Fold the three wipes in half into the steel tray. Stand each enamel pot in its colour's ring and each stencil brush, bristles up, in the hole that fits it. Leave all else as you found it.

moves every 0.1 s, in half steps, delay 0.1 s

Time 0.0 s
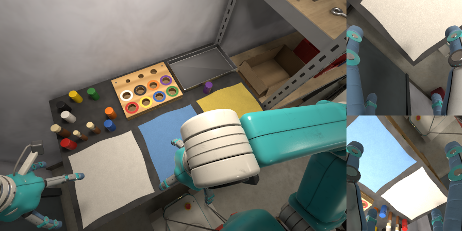C566 R513599261501600499413500450126t500427623i572500623m500572623r428500623e581566272 L430610247500600500586500551126t500573623i573500623m500427623r427500623e426574177

R501498497 L501498497
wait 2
R500498500e503492501 L500498500e499492498
Re503488503 Le499488498
Re504484505 Le497484497
Re506484504 Le497484497
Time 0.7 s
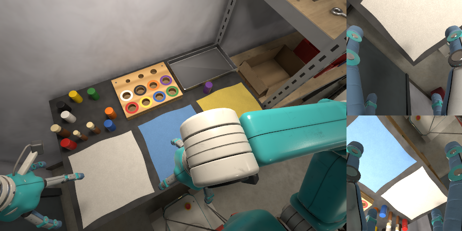C566 R513599261501600499413500450126t500427623i572500623m500572623r428500623e582564272 L430610247500600500586500550126t500573623i573500623m500427623r427500623e425572177

Re505480502 Le498480494
R502500499e505478502 L501500497e496478495
Re506474504 Le496474495
Re504472505 Le497472497
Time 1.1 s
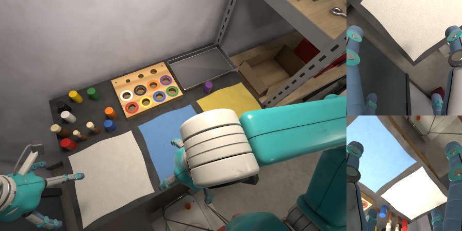C566 R513600261501600499413500450126t500427623i572500623m500572623r428500623e583559273 L430610247500600500586500550126t500573623i573500623m500427623r427500623e425567176

Re504470505 Le497470497
Re504468505 Le497470497
Re503468503 Le496468500
Re501468504 Le496468500
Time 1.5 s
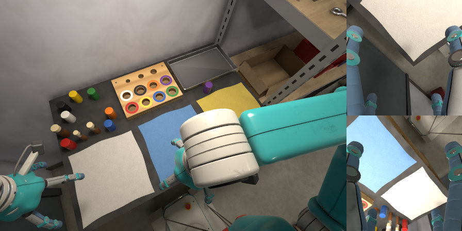C566 R513600261501600499413500450126t500427623i572500623m500572623r428500623e584552273 L430610247500600500586500550126t500573623i573500623m500427623r427500623e424560175

Re500468504 Le496468500
R499498498e500468504 Le496468501
Re500468504 Le496468501
Re500468504 Le496468501
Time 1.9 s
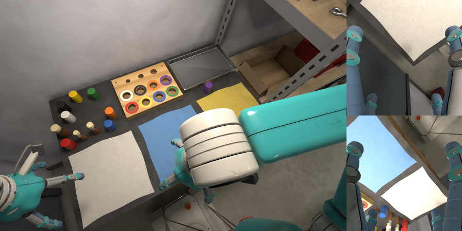C566 R513600261501600499413500450126t500427623i572500623m500572623r428500623e584545274 L430610247500600500586500551126t500573623i573500623m500427623r427500623e424553175

Re498468505 Le497468503
Re498468505 Le497468503
R501496497e497468503 Le498468505
Re497468503 Le498468505
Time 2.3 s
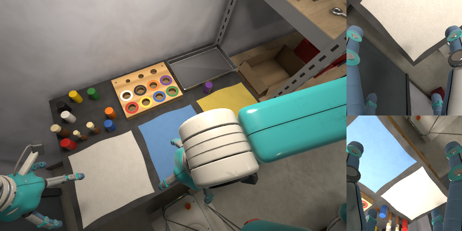C566 R513600261501600499413500450126t500427623i572500623m500572623r428500623e583537275 L430611247500600500586500550126t500573623i573500623m500427623r427500623e423546176

Re495470504 L502496499e498470505
Re495470504 Le498472505
R500496500e495474504 Le498474505
Re495480504 Le498480505
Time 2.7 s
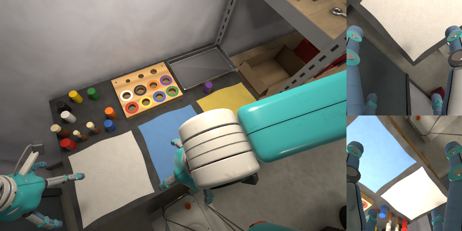C566 R513599261501600499413500450126t500427623i572500623m500572623r428500623e582531276 L430610247500600500586500550126t500573623i573500623m500427623r427500623e423539178

Re497484503 L501496497e497484503
Re496484501 Le499486503
hold
Re498492501 L502494499e499492503
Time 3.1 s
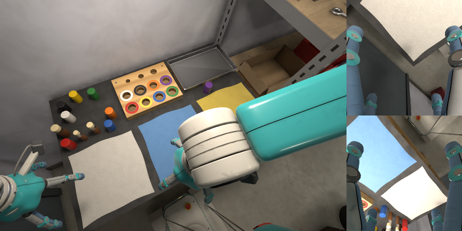C566 R513599261501600499413500450126t500427623i572500623m500572623r428500623e581528276 L430610247500600500586500550126t500573623i573500623m500427623r427500623e422537178

Le501492502
hold
hold
L499496498
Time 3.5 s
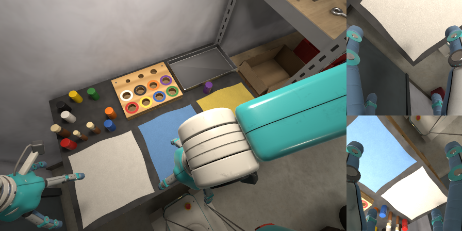C566 R513600261501600499413500450126t500427623i572500623m500572623r428500623e581527277 L430610247500600500586500550126t500573623i573500623m500427623r427500623e422536179

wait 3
Li504500498r496500498
Li511500494r489500494
Li516500491r484500491
Li519500488r481500488
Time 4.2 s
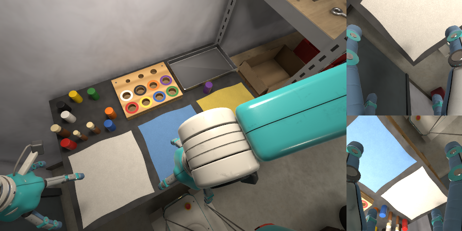C566 R513599261501600499413500450126t500427623i572500623m500572623r428500623e581527276 L429610247500600500586500550126t500573623i579500620m500427623r421500620e422536178

hold
Li509500493r491500493
hold
hold
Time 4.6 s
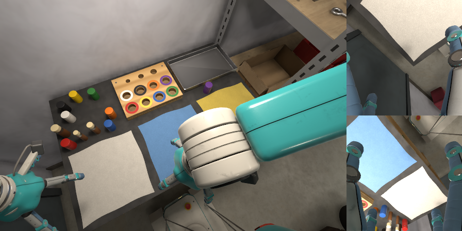C566 R513599261501600499413500450126t500427623i572500623m500572623r428500623e581527276 L429610247500600500586500550126t500573623i595500610m500427623r405500610e422536178

hold
Ri504500498r496500498
Ri512500494r488500494
Ri512500494r488500494
Ri518500489r482500489
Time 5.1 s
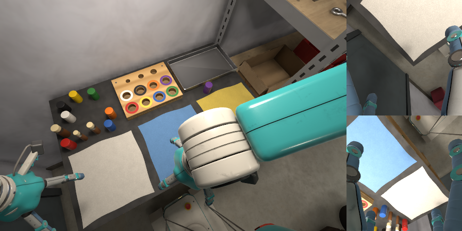C566 R513599261501600499413500450126t500427623i581500619m500572623r419500619e581527276 L429610247500600500586500550126t500573623i596500608m500427623r404500608e422536178

Ri515500489r485500489
Ri510500492r490500492
hold
Ri503500497r497500497
Rt500504500m500496500 Lt500496500m500504500
R497498499500504500500t500512500m500488500 L502498499500496500500t500488500m500512500
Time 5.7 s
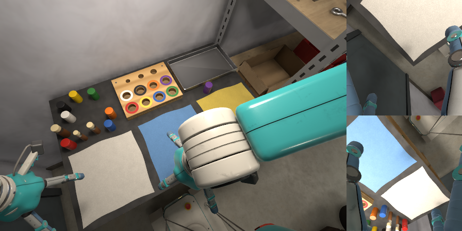C566 R513599261501600499413500450126t500428623i592500612m500572623r408500612e581527276 L429610247500600500586500550126t500573623i596500608m500427623r404500608e422536178

R494502500500510500500t500512500 L500500500500490500500t500488500m500512500
R488506502500516500500t500510499m500490499 L500504500500486500500t500490500m500511500
R485510506500522500500t500507500m500490500 L500506500500482500500t500493500m500511500
R481512505500526500500t500505500m500489500 L500506500500476500500t500495500m500511500
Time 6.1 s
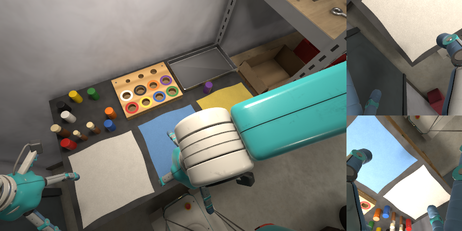C566 R511601262501600499409500458104t500441623i592500612m500559623r408500612e578528276 L429611247500600499582500557104t500559623i596500608m500441623r404500608e423536179

R477514507500528500500t500505500m500488500 L498506501500474500500t500495500m500511500
R477516507501530502500t500506500m500489500 L498508501502474499500t500494500m500511500
R477516507501530502500t500507500m500489500e477500489 L498510501500472500500t500493500m500511500
R478514508500530500500t500508500m500489500 L498508501500472500500t500492500m500511500
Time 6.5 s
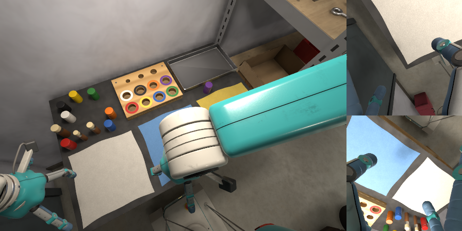C566 R505605264500600499402500482082t500449623i592500612m500544623r408500612e573529275 L429614248501600500567500574082t500551624i596500608m500456624r404500608e423536180

R477512507500530500500t500508500m500495500 L499506503500472500500t500492500m500505500
R477516507500530500500t500508500m500495500 L499508503500474500500t500492500m500505500e493510503
R477516507501530502500t500508500 L501508502500474500500t500492500e493512503
R477514507501530502500t500505500 L498508501500472500500t500495500
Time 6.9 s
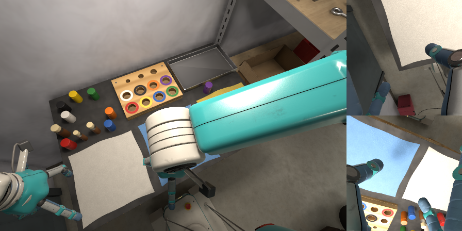C566 R501609266500600499400500502067t500458623i592500612m500538623r408500612e568530273 L429616249501600500553500585067t500542624i596500608m500462624r404500608e422537181

R479514506500530500500t500505500 L500508500500472500500
R478514508500530500500t500504499m500493498 L500506500500474500500t500496499i499500501m500507499r501500501
R478516508500530500500t500502500i502500498m500499500r498500498 L498508501500474500500t500498500i501500500m500500499r499500500
R477516507500530500500m500501500e474508488 L499508503500472500500t500498500m500499500
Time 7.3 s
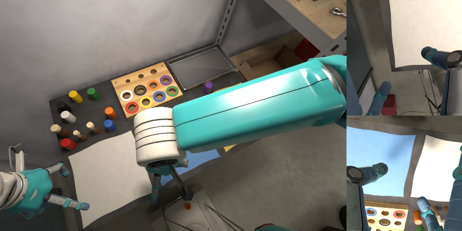C566 R495613268500600499404501528056t500464623i592500612m500533623r408500612e562533272 L428618249501600500531500595057t500537623i596500608m500466623r404500608e423537183

R477514507500530500500i504500496r496500496e474506486 L499508503500472500500m500497500e493512503
R477514507501530502500 L498508501501474502500e490514502
R477516507500530500500 L497508499500474500500e497506503
R479514508500530500500 L501508502500472500500
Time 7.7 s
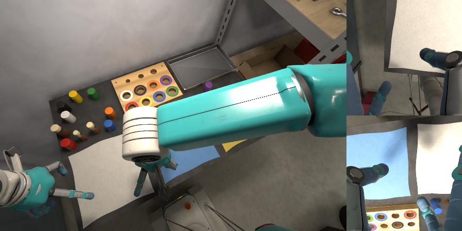C566 R489617270500600499413501549059t500464623i592500612m500536623r408500612e556535269 L427621250501600500511500599059t500536623i595500609m500464623r405500609e422539183

R479514508500530500500 L501508502500472500500
R477514507503530501500 L498506501500474500500
R476514505503530501500e480528503 L498508501500474500500e497508503
R477514507500530500500e481530505 L498508501500472500500e492514501
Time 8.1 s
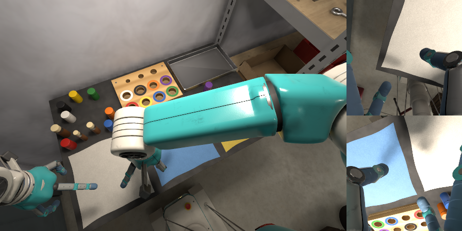C566 R485620272500600500425500566059t500464623i592500612m500536623r408500612e552540269 L427623250501600500492500600059t500536623i595500609m500464623r405500609e422540185

R478516508498530501500 L499508503500472500500e494512502
R477514507500530500500e480526499 L499508503500474500500
R479514506500530500500e482530503 L500508500500474500500
R481512507501526502500e483524500 L500506500500476500500
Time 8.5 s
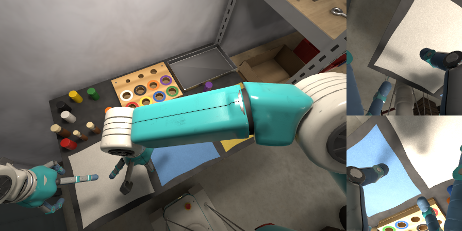C566 R480624273500600500442500581059t500464623i592500612m500536623r408500612e547546269 L427625251501600500472501596059t500536623i595500609m500464623r405500609e422541186

R483512506501522502500 L500506500500480500500
R486508503500518500500 L500502500501484502500
R492504501500512500500 L500500500501490502500
L502498499500494500500
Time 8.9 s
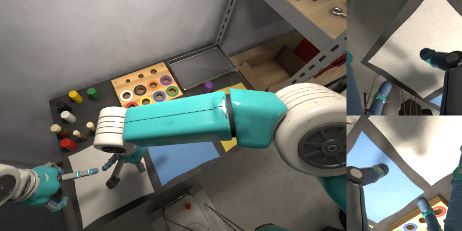C566 R476627275500600500456500590059t500464623i592500612m500536623r408500612e544549268 L426627251500600500458500591059t500536623i595500609m500464623r405500609e422541187

hold
hold
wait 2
L501496497
R501494497
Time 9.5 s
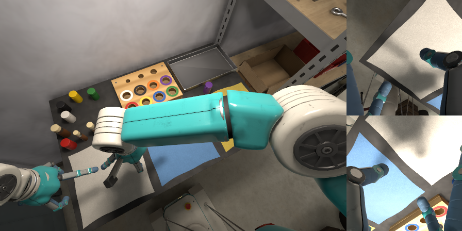C566 R476627275500600500456500590059t500464623i592500612m500536623r408500612e544549268 L426627251500600500457501590059t500536623i595500609m500464623r405500609e422541187

L501494497
hold
hold
hold
R499504498 L502506499
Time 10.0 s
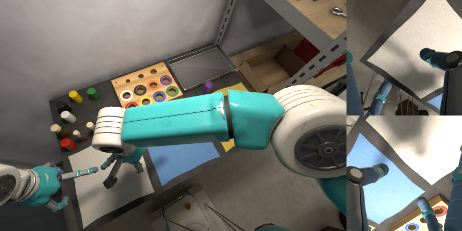C566 R476627275500600500456500590059t500464623i592500612m500536623r408500612e544549268 L426627251500600500457500590059t500536623i595500609m500464623r405500609e422541187

R499514498e496516508 L500516500e490516502
R500526500502502499500e496526512 L497528499e484526502
R498536501 L497536499502500499500e487526505
R495544498500500500500 L497544499
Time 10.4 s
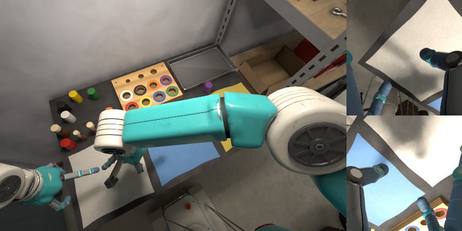C566 R476631275500600500457500590059t500464623i592500612m500536623r408500612e543554270 L426632251500600500457500590059t500536623i595500609m500464623r405500609e420546187

R495550498 L497548499
R495552498 L496552500
R494552500 L496552500
R496552500e490548508 L497552499
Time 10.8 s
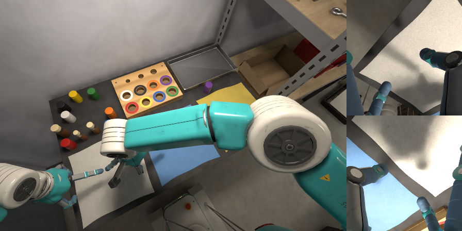C566 R474643275500600500457500590059t500464623i592500612m500536623r408500612e541562270 L425643251501600500457500590059t500536623i595500609m500464623r405500609e419552191

R496550500 L498550501
R496546500 L498546501
R496540500 L497540499
R497528499 L497528499
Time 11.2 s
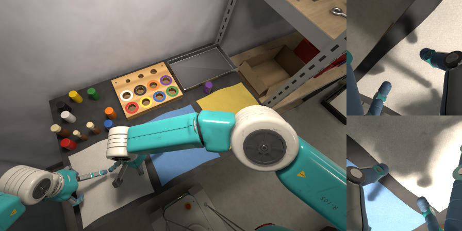C566 R473655275500600500457500590059t500464623i592500612m500536623r408500612e539571271 L424655252501600500457500590059t500536623i595500609m500464623r405500609e418558194

R499518498 L500518500
R499508498 L502508499
hold
L499496498
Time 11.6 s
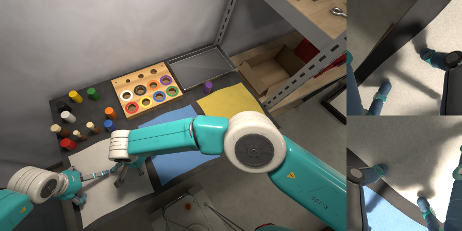C566 R473658275500600500457500590059t500464623i592500612m500536623r408500612e538573270 L424658252500600500457500590059t500536623i595500609m500464623r405500609e418559196

hold
hold
R502500499 L501500497
R502502499 L501502497
R502504499 L502504499
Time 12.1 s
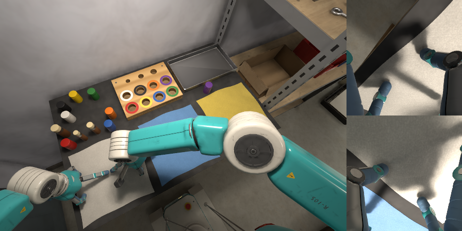C566 R473659275500600500457500590059t500464623i592500612m500536623r408500612e538574271 L424659252500600500457500590059t500536623i595500609m500464623r405500609e418560195

R501504497 L502504499
R501504497 L502504499
R500504500
R500504500
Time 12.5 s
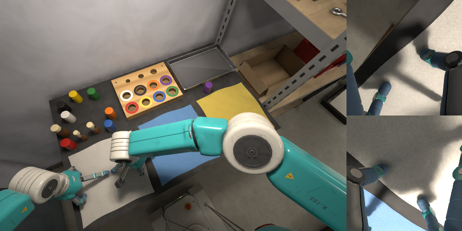C566 R473660275500600500457500590060t500463623i592500612m500536623r408500612e538575271 L424659252500600500457500590059t500536623i595500609m500463623r405500609e418560196

R500506500 Lt500501500
Lm500501501
L502506499
hold
Rt500501500
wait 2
Rt500505500m500496500 L500504500t500495500i501500499m500505501r499500499
R502504499
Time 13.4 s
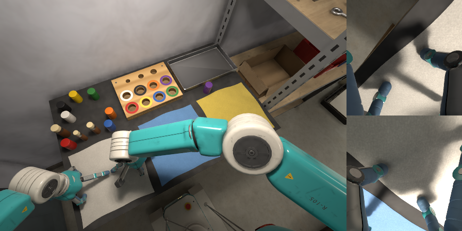C566 R473660275500600500457500590059t500463623i592500612m500536623r408500612e538575270 L424659252500600500457500590059t500536623i595500609m500464623r405500610e418560196

Lt500495500m500505500
R500504500t500499500m500495500 Lt500495500m500501500
Rm500495500 L500504500t500495500
Rm500495500 Lt500494500
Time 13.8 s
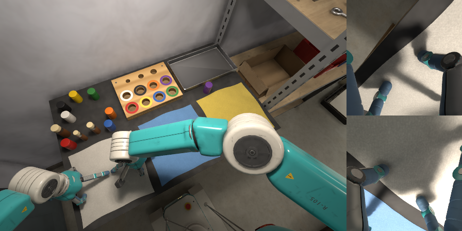C566 R473660275500600500457500590056t500464623i592500612m500533623r408500612e538575271 L424659252500600500457500590054t500532623i595500610m500464623r405500610e418560196

Rm500495500 Lt500494500m500501500
Rm500495500 Lt500494499m500501500
R501506497m500495500 L501504497500500500500t500494498m500507499
Rm500494500 Lt500483493i499500501m500524493r501500501
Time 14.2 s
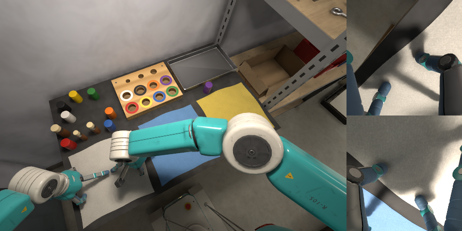C566 R473660275500600501457499590056t500462623i592500612m500531623r408500612e538575271 L424659252500600501457500590049t500526623i595500610m500463623r405500610e418560196

Lt500476487i497500503m500537484r503500503
R503504497t500505499m500492498 Lt500476486i494500505m500538480r506500505
Rt500518495i502500499m500476490r498500499 Lt500483491i493500505m500525486r507500505
R500498500500500500500t500528490i499500501m500464480r501500501 Lt500513511i504500496m500487512r496500496
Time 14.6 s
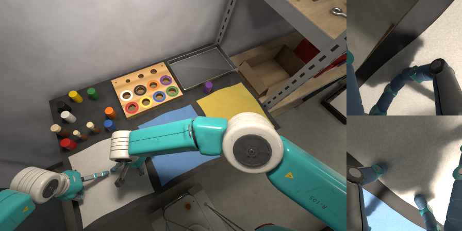C566 R473660275500600500457500590045t500465622i593500612m500523622r407500612e538575271 L424660252500600500457500590000t500504612i590500614m500495610r410500614e418560196

R499496503t500529487i496500503m500466478r504500503 Lt500512511m500486513
Rt500520491i494500504m500478486r506500504 Lt500508508m500489510
Rt500510497i494500504m500490498r506500504 Lt500499503m500498503
Rt500510497i494500504r506500504 Lt500495502m500501502
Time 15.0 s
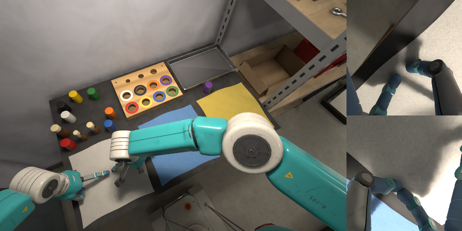C566 R473660275500600501457499590000t500488616i587500616m500497609r413500616e538575271 L424659252500600501457499590012t500511622i596500609m500486622r404500609e418560196

Rt500512494i494500504m500489495r506500504 Lt500494501m500502501
Rt500515493i494500503m500486493r506500503 Lt500494501m500504501
Rt500502505i512500491m500513512r488500491 Lt500499500m500505500
Rt500504504m500512511 Lm500505500
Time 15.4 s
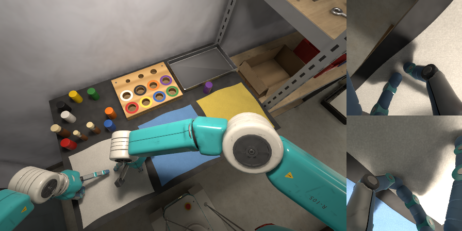C566 R473660276500600501457499590000t500488621i584500618m500496614r416500618e538575271 L424659252500600501457499590005t500507624i596500608m500488624r404500608e418560196

Rt500507502m500509509 Lm500506500
Rt500498501m500513504 L502504495t500507499m500497499
R499494498t500485501m500518502 L502502495497500499500t500516498m500486499
R501490497t500473501m500525500 L501498497t500527497m500474498
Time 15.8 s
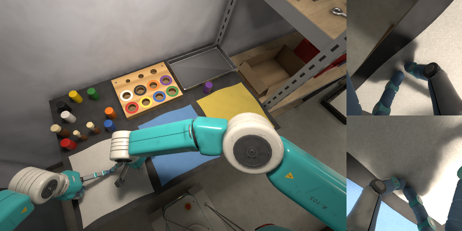C566 R473660275500600501457499590011t500488623i596500609m500512623r404500609e538574271 L424659252500600500457500590011t500513622i596500608m500488622r404500608e418560196

R503488497t500474499m500528500 L499492498497500499500t500535496m500463497
R501490497497500499500t500472499m500529500 L501490497t500533497m500463497
Rt500479499m500524500 L501494497498500501500t500520501m500476500
R501498497500500500500t500486500 Lt500508503m500489502
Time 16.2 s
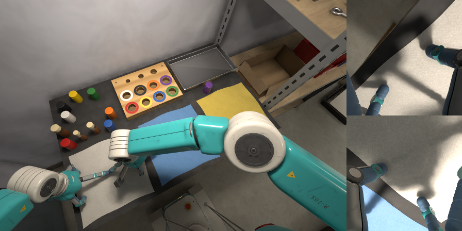C566 R473658275500600499457501590076t500454623i596500609m500544623r404500609e538574271 L424658251501600498457502590088t500551620i596500608m500450621r404500608e418560196

Lm500498502
R502496499 Lt500498502
hold
hold
hold
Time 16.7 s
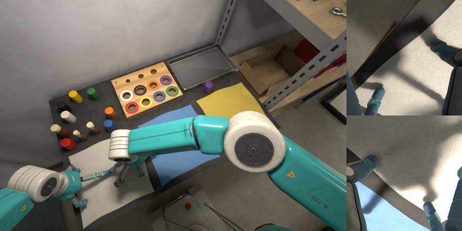C566 R473658275500600500457500590089t500448623i596500609m500551623r404500609e538574271 L424658251501600498457502590090t500551623i596500608m500448623r404500608e418560196

R502502499 L500502500
R502506499 L500506500
R499508498 L502508499
R499508498 L503508497t500501500
R501508497
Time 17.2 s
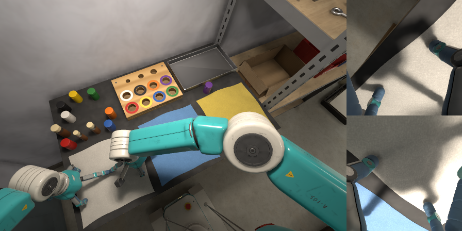C566 R473660275500600500457500590089t500448623i596500609m500551623r404500609e538575271 L424659252500600499457501590089t500550623i596500608m500448623r404500608e418560196

R502508499 L501508497t500502500
R502510499 L501508497
Lm500500501
R502508499m500501501 Lt500502500
Lm500500501
Lt500502500
